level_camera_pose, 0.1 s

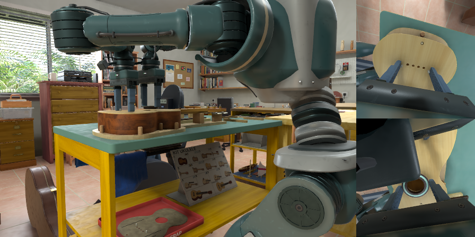R -100 20 878, 0 100 -1, -68 0 74, 69. L -179 32 808, 0 100 0, -67 0 74, 74. Base. Camera 962, 0 8 100, 100 0 0
R475505470500600499432500574069 L455508452500600500433500574074 B500500500

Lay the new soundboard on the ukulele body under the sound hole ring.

R475506470500600499432500574059 L455509452500600500433500574064
